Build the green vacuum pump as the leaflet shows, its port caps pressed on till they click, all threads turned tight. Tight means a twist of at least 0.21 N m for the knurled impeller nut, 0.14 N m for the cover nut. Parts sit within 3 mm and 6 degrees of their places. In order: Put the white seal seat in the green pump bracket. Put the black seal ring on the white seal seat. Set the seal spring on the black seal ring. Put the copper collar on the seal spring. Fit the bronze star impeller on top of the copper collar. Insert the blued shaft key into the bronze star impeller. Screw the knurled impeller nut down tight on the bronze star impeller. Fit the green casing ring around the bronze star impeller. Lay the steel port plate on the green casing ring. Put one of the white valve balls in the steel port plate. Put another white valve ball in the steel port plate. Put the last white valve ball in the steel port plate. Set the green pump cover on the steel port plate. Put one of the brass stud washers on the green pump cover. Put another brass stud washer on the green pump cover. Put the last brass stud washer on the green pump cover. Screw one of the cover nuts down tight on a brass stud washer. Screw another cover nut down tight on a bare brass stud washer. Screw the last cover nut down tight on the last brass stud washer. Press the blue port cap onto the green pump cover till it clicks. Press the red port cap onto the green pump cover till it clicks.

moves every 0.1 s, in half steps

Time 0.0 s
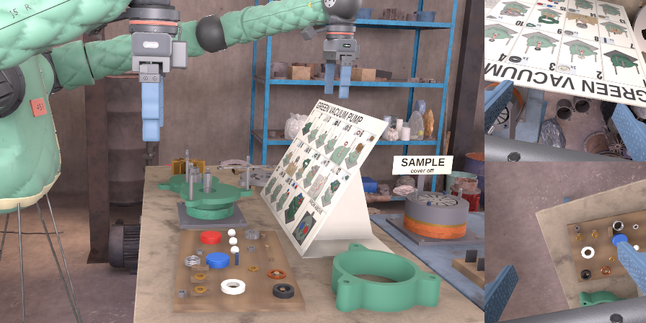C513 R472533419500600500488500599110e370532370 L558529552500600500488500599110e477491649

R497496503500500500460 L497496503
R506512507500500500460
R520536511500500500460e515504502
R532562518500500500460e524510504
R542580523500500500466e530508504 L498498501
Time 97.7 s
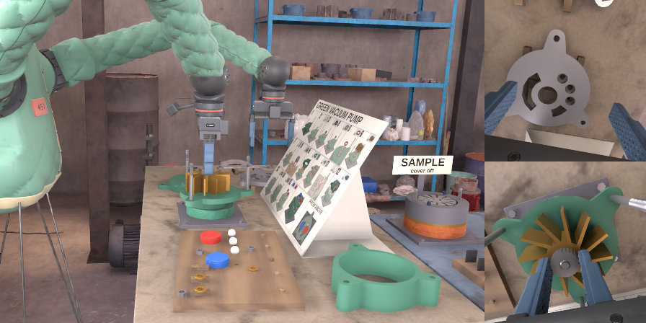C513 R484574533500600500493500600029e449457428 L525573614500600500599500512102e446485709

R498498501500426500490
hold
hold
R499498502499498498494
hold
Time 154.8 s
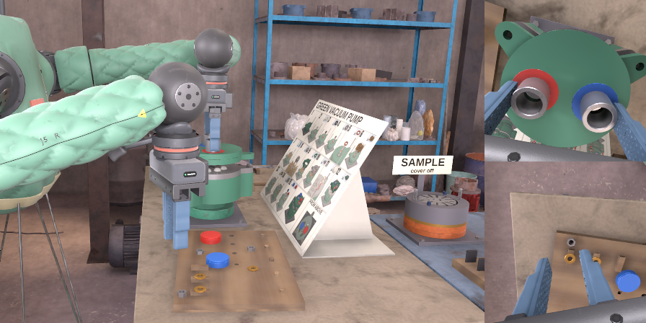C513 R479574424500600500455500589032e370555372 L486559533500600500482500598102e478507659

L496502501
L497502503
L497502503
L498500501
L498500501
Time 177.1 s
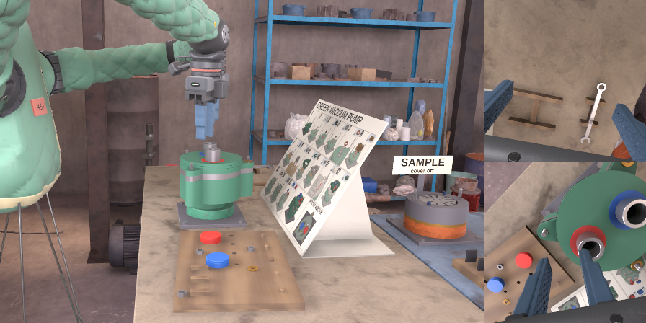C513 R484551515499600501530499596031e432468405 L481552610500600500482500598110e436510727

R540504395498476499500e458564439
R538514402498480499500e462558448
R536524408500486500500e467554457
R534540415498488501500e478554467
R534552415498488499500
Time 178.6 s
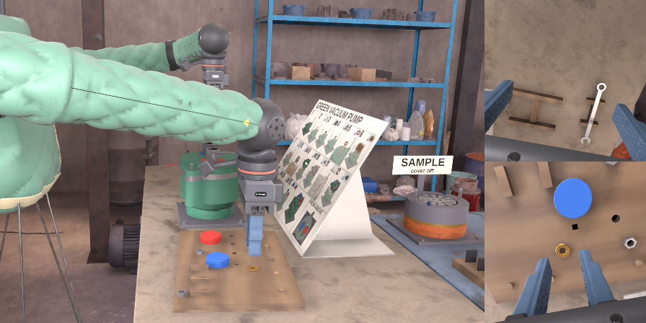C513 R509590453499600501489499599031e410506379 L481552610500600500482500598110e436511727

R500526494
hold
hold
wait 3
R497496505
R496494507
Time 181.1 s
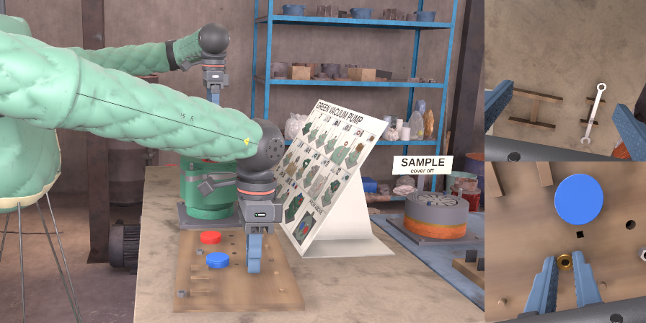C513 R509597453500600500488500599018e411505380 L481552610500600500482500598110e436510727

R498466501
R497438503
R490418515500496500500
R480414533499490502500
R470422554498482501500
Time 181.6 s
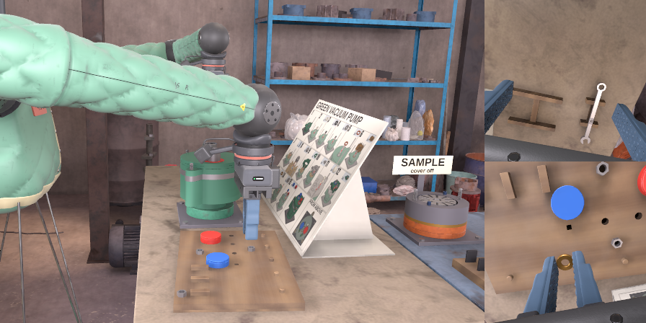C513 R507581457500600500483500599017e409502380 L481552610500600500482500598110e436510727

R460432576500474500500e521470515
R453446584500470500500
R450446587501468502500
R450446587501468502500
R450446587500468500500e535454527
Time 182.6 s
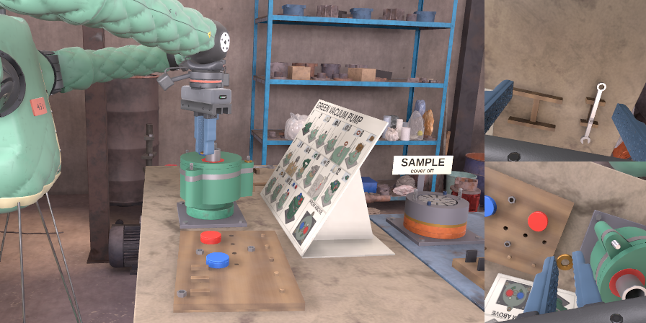C513 R483555500500600499435501576017e420480391 L481552610500600500482500598110e436510727

R453468584500474500500e545448547
R462488569502476499500
R473512545501482502500
R484532523
R491538511
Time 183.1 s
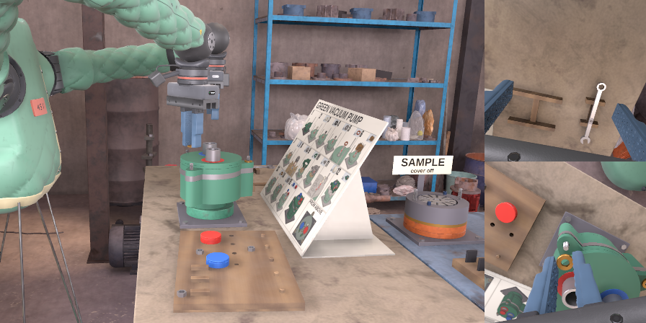C513 R476557513500600499424500565017e428472400 L481552610500600500482500598110e436510727

R497528503502500499500
R499508502
hold
hold
hold
R498502501
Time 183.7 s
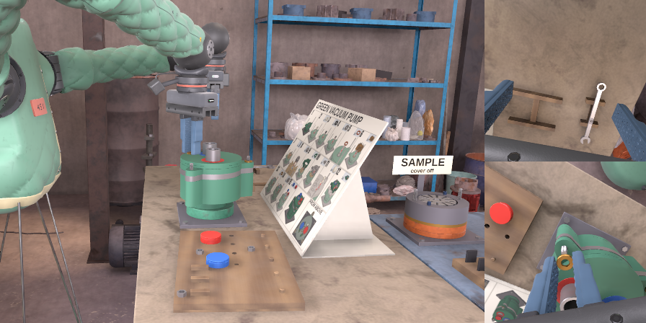C513 R476559513500600500424500565017e429473400 L481552610500600500482500598110e436510727

R498506501
R498508501
R499508502
R499508502
R498508501
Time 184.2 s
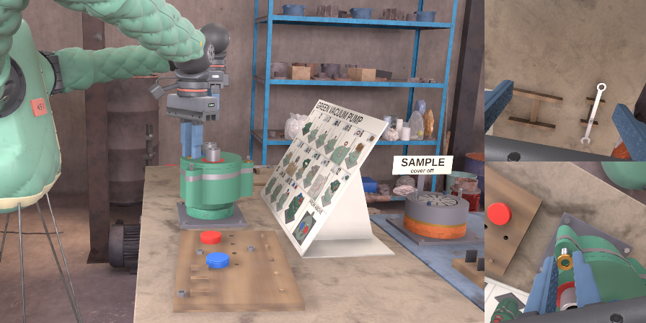C513 R476562513500600500424500565017e430473400 L481552610500600500482500598110e436510727

R498508501
R496508501e514506506
R496508501e517510508
R498508501
R498510501
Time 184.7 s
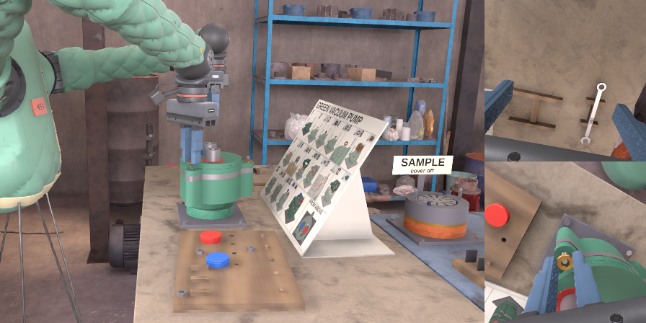C513 R476564513500600500424500565017e431475400 L481552610500600500482500598110e436510727

R499510502
R497510503
R496508501
R498508501499500498500
hold
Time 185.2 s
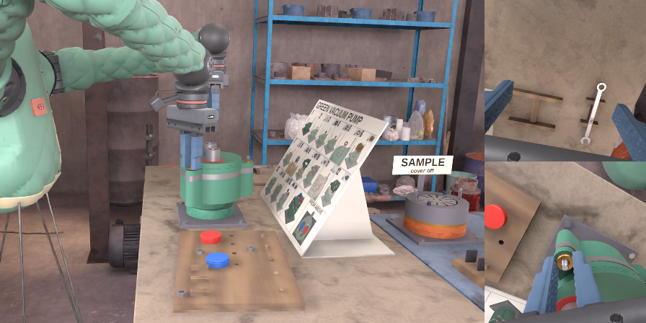C513 R476568513500600500424500565017e432476400 L481552610500600500482500598110e436510727

hold
R497498503500500500510
R497498503500500500509
hold
R498496501
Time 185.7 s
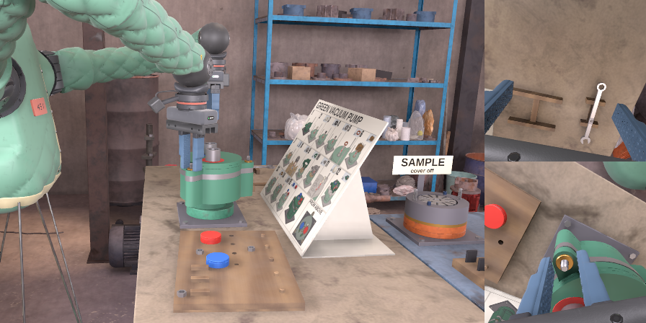C513 R476568513500600500424500565026e432476401 L481552610500600500482500598110e436510727

R498494501
R498472501
R498442501
R500422494500498500500e480484495
R501420481500496500497e473496487
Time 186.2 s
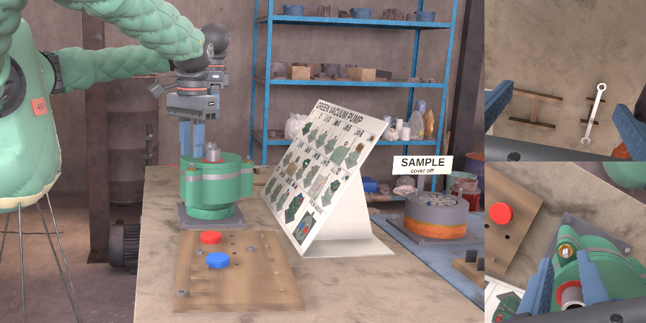C513 R476559513500600500423500564026e428473399 L481552610500600500482500598110e436510727

R506444457500492500500e464518471
R512476432498488501500e458540456
R518510411498486501500e456566448
R518538403500484500500
R517560408500484500500
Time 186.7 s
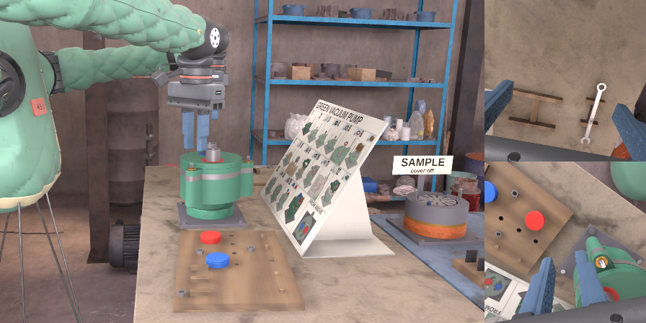C513 R480555495500600500417500556023e415486387 L481552610500600500482500598110e436510727

R514576419498486501500
R514586427498486499500
R512592432499488498500e472568475
R511592437499488498500e478562481
R509592439498488501500e483554484
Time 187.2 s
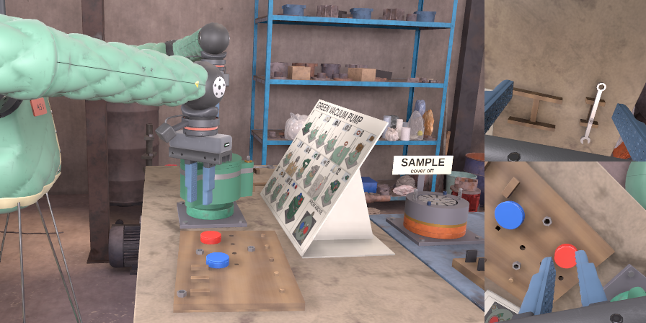C513 R484578476500600500411500545023e405505378 L481552610500600500482500598110e436511727

R507576459
R502560479
R500534494499500498500
R498514499
hold
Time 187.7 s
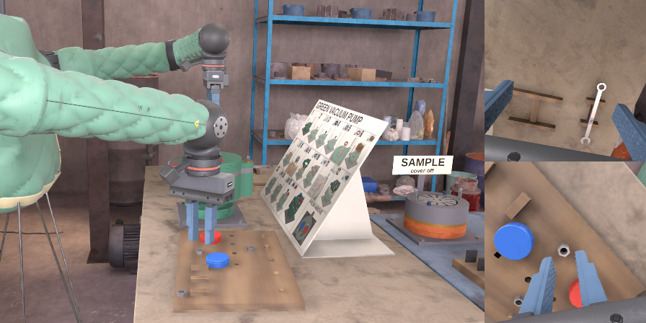C513 R485592469500600500409500543023e403511377 L481552610500600500482500598110e436510727

hold
R500506500
R500516500
R498520501
R499514502
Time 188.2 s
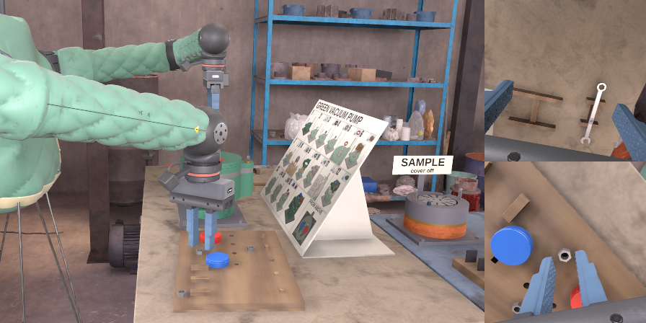C513 R486595469500600500410500543023e404511377 L481552610500600500482500598110e436510727

R497508503
R496502501500498500485
hold
R498496501
hold
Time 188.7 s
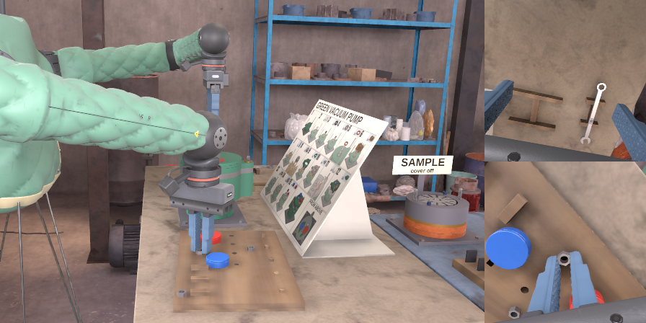C513 R485596469500600500409500542012e404511377 L481552610500600500482500598110e436510727

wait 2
R498496501500500500495
hold
R496492501
R497466503
R499436504
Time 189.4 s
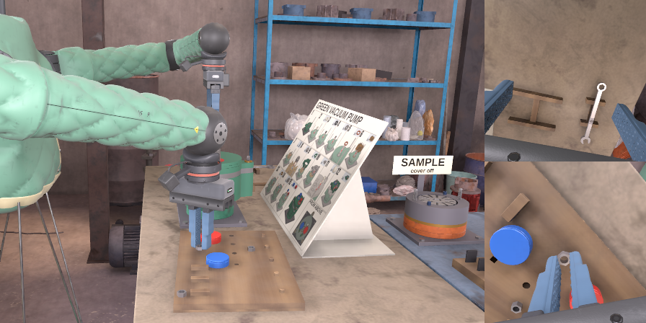C513 R485593469500600500409500542012e404511377 L481552610500600500482500598110e436510727

R505410517
R508400535e532452518
R517404558500498500500
R521412573500496500500
R525420580
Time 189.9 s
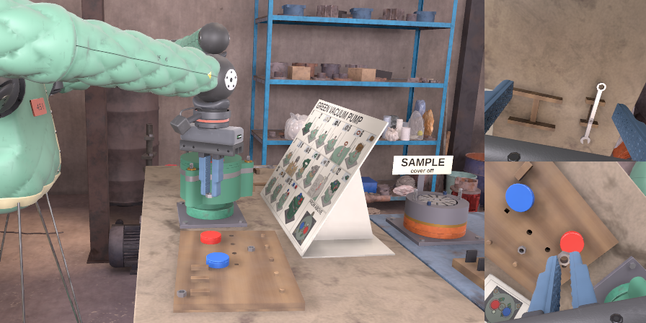C513 R489570481500600500408500540012e411498382 L481552610500600500482500598110e436511727

R524424585500496500500e577412559
R525424586e577418563
R525432586500496500500e573422566
R529442594e578424575
R531456599502496499500e582434582
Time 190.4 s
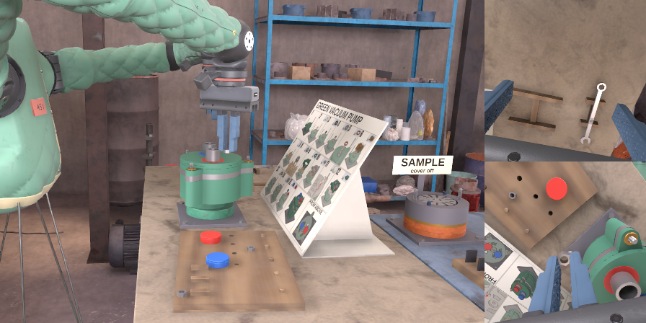C513 R497554504500600500407500538012e428477397 L481552610500600500482500598110e436510727

R532470605502496499500e586444588
R532482605500496500500e585448592
R532492610500496500500e587458600
R530498604501494498500e579470594
R525508588e572484583
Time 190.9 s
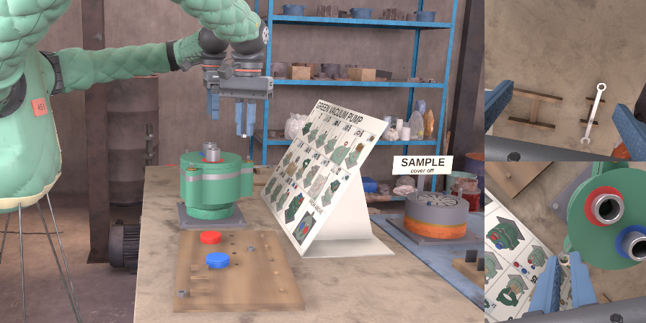C513 R505551531500600500406500534012e447464420 L481552610500600500482500598110e436510727

R519520567
R511532537500498500500
R504538515
R501524502
R498508501
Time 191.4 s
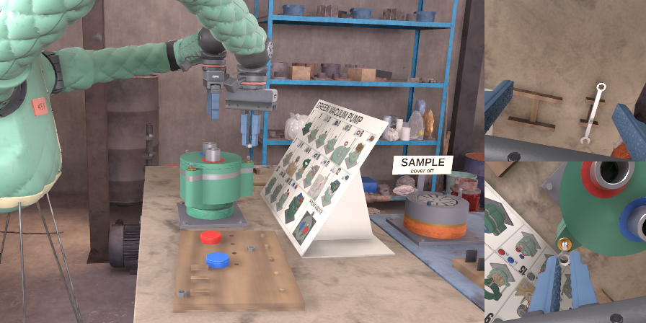C513 R508559538500600500405500533012e456464429 L481552610500600500482500598110e436510727

hold
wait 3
R498498499
R497498497
hold
hold
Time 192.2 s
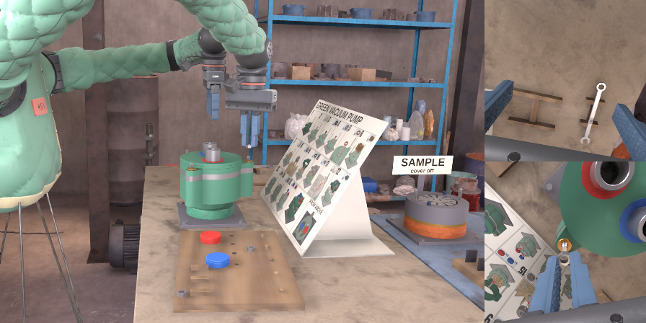C513 R508559538500600500405500533012e456464429 L481552610500600500482500598110e436510727

hold
R498500501
R498504501
R498508501
R498508499
R498508499
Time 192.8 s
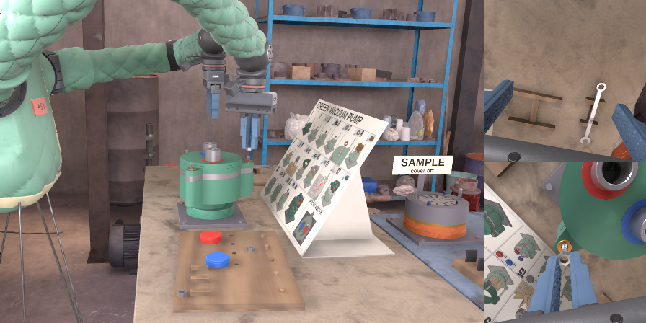C513 R508561538500600500405500533012e456464429 L481552610500600500482500598110e436510727

R498508499
R498508501
R498510501
R498510501
R498510499
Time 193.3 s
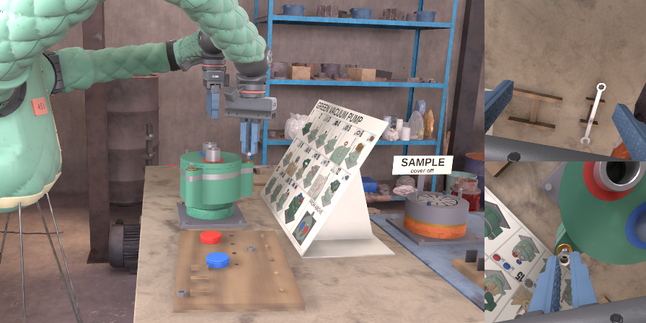C513 R508564538500600500405500532012e457465430 L481552610500600500482500598110e436510727

R498508499
R498508501502502499500
R498508501
R498504501500500500500
hold
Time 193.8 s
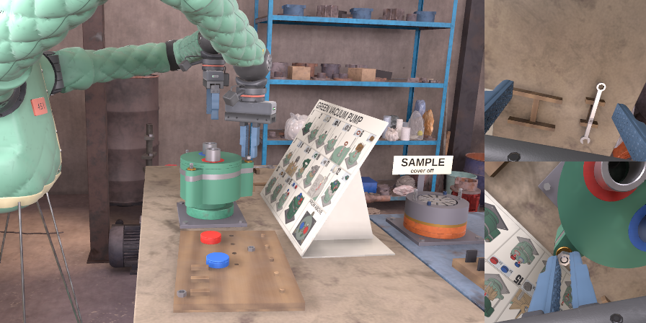C513 R507565538500600500406500533012e458466430 L481552610500600500482500598110e436510727

hold
R499502498500546500500e507502510
R501502498500592500500
R503502495500616500500
R501502496500618500500e501470527
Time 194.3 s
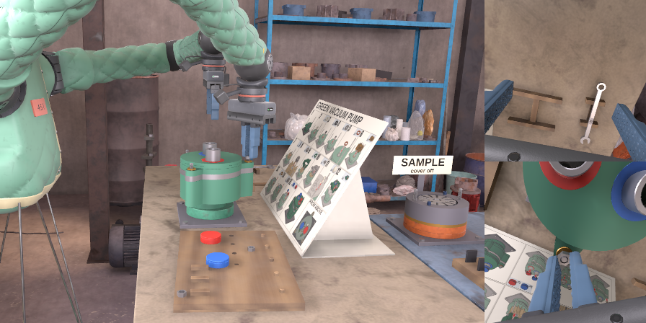C513 R508566537500600500434500575012e456462432 L481552610500600500482500598110e436510727

R500502494500620500500
R500502494500620500500
R498502494500620500500e499466534
R498502494500620500500
R496502493500620500500
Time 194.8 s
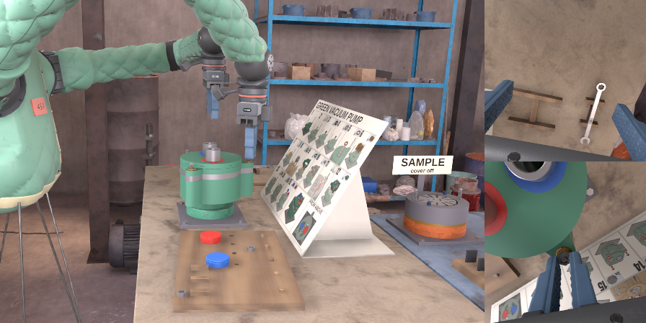C513 R508566536500600500532500595012e453451438 L481552610500600500482500598110e436510727

R496502493500612500510
R496502495498574501505
R497502497498532501500
hold
R496496499499494498500e515522494
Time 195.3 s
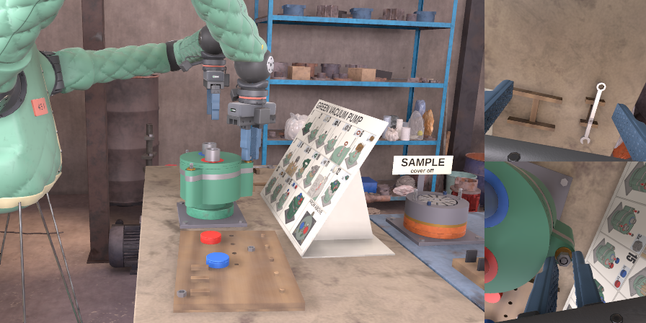C513 R508566536499600499576501565017e451444444 L481552610500600500482500598110e436510727

R500494500501456498500e526562461
R502496501502414499500e532580453
R504498501501390502500
R503498503500386500500
R500496506500384500500e524550483
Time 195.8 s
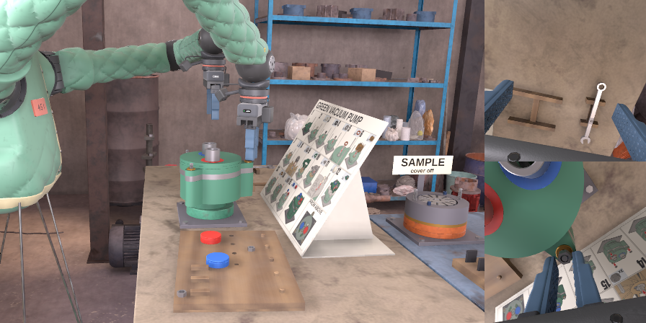C513 R509566536500600500516500599017e455457435 L481552610500600500482500598110e436510727

R496496507500380500500
R496496507500380500500
R496496507500382500500
R495498506500384500500
R493498504500390500492
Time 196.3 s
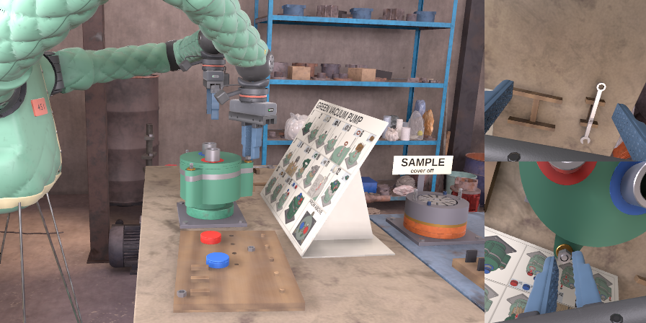C513 R508566538500600500422500563017e458466430 L481552610500600500482500598110e436510727

R492498502500424500500
R496498499500464500500
hold
R498498499499502498500
R499498498499534498500
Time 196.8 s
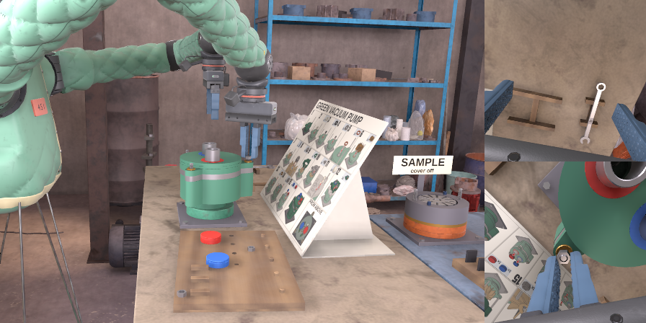C513 R508566538500600500406500533013e458468429 L481552610500600500482500598110e436510727

R503498497500578500490
R503498495500612500500
R502498493500620500500e498470523
R502498491500620500500
R500498492500622500500e499470525
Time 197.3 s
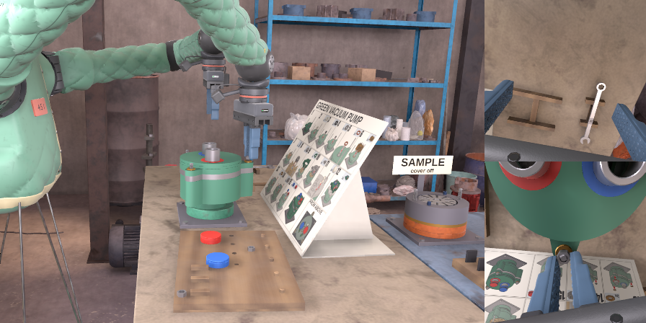C513 R509566537500600500463500593013e456460433 L481552610500600500482500598110e436510727

R500498492500622500500e498464530
R497498490500620500500e497464532
R495498491498620501500e494458537
R494498493498616501510e493458541
R494498493498586501504e497468534
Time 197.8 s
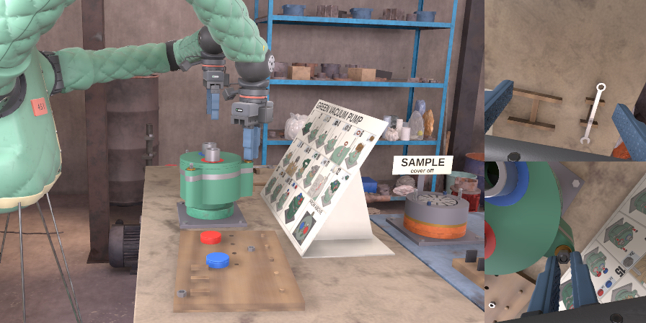C513 R508566536500600500563500578013e452449440 L481552610500600500482500598110e436510727

R497498497500538500500e506490519
R498498501500478500500e523544479
R499496502499426498500e533572461
R502498501500396500500
R501496504500384500500e527556480
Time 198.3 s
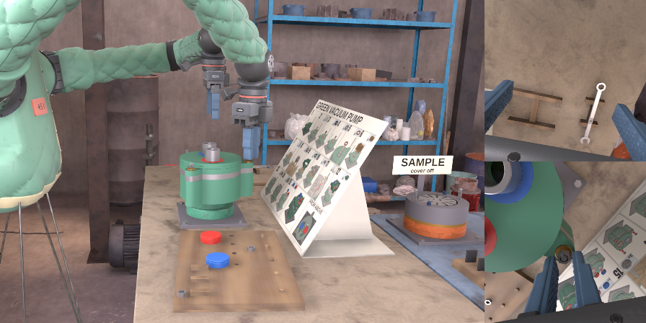C513 R509566536500600500542500591017e454456435 L481552610500600500482500598110e436510727

R498498507500380500500
R498498507499382498500
R496498507500386500500e523544491
R495496506500388500500
R495498504500388500500e517526501
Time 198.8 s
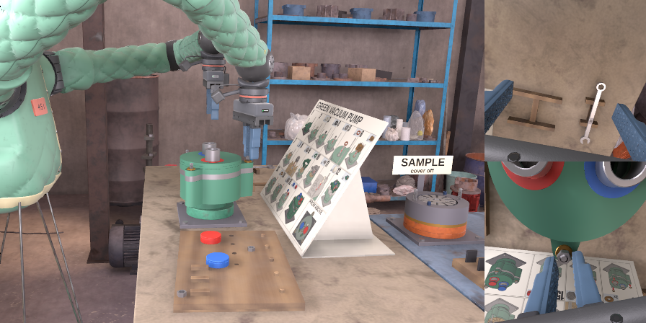C513 R509566537500600500444500583017e458466430 L481552610500600500482500598110e436510727

R493498504500386500500
R493498504500404500491
R494498502500446500500
R498496501499482498500
hold
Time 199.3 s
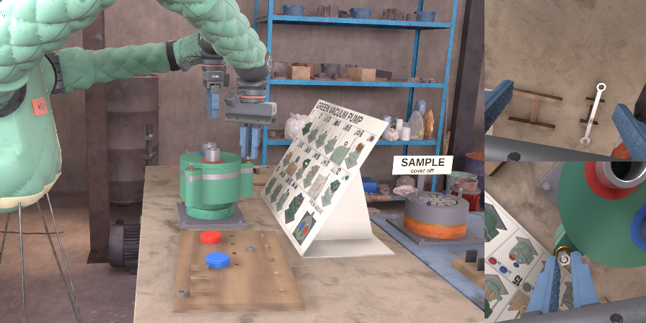C513 R508566538500600500406500533014e458468429 L481552610500600500482500598110e436510727

R500496500500522500500
R502496499500566500500e506492515
R503496497499602498500
R505496494499616498500
R504496493500620500500e499470525
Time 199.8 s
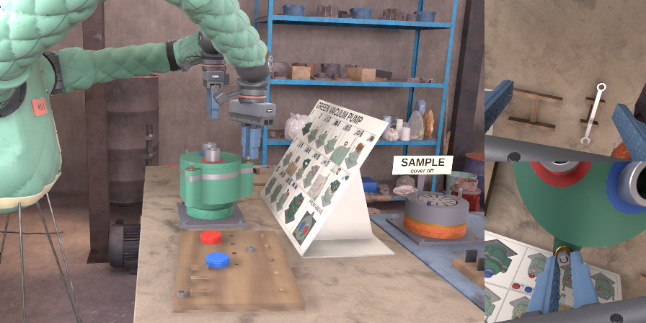C513 R508566538500600500441500580014e457463432 L481552610500600500482500598110e436510727

R502496493500618500500
R502496491499618498500e498468528
R500496492499620498500e496464530
R498496492500620500500e497464532
R496496493498620501500e495458539
